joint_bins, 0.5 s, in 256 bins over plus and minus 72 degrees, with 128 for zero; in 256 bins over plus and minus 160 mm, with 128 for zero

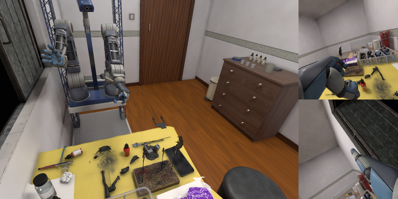R joints -3 -8 -9 127 -19 -51 93, 675 -102 1178, 69 71 13, 63 -68 38, 24, tips 47 87 62, 22 118 84, 4 129 86, -15 122 81. L joints -2 8 0 120 11 -13 29, 750 96 949, 53 -37 -76, -80 -50 -31, 28, tips 13 -11 90, 13 -67 91, 5 -36 62, -8 -34 55. Torso joints 326. Camera 1423 0 1393, -79 31 -52, 33 94 4

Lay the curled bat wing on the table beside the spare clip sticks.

128 128 128 128 128 128 128 76 128 128 128 128 128 128 128 128 128 128 128 128 85 150 86 108 150 153 93 89 128 128 128 128 128 128 128 128 128 128 128 128 128
